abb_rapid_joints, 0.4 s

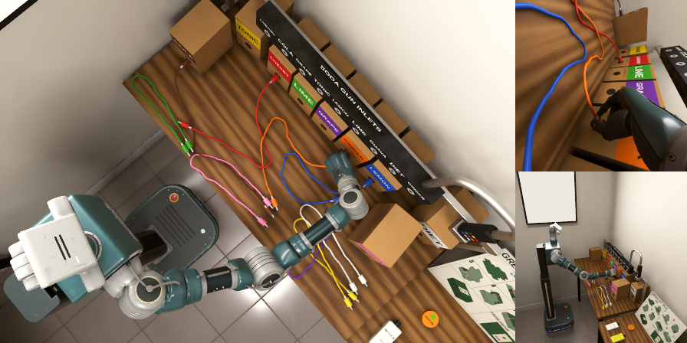R joints 52 31 -26 48 84 -69 -117, 725 -261 59, 61 4 -79, -4 100 1, 1, tips 21 37 124, 16 63 125, 6 43 73, -10 40 65, -21 39 58. Torso joints 730. Base. Camera 406 -183 1338, 6 6 -100, 75 -66 1
MoveAbsJ [52.2,31.1,-25.6,47.9,84.1,-68.6,-116.6], vmax, fine, tool0;
g_MoveTo 0.9;
Set_thumb [21.5,37.2,124.0];
Set_index [16.4,62.8,125.5];
Set_middle [5.8,43.3,72.9];
Set_ring [-9.7,40.2,64.6];
Set_little [-21.2,39.1,58.4];
Set_torso [729.5];
Set_base [0.0,0.0,0.0];

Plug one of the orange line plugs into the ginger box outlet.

MoveAbsJ [54.1,29.8,-25.8,44.6,83.8,-68.0,-118.4], vmax, fine, tool0;
g_MoveTo 0.0;
Set_thumb [14.7,46.3,121.1];
Set_index [17.0,51.2,122.5];
Set_middle [5.8,43.3,70.5];
Set_ring [-9.6,41.1,62.0];
Set_little [-21.2,40.0,56.0];
Set_base [0.9,-0.2,0.1];
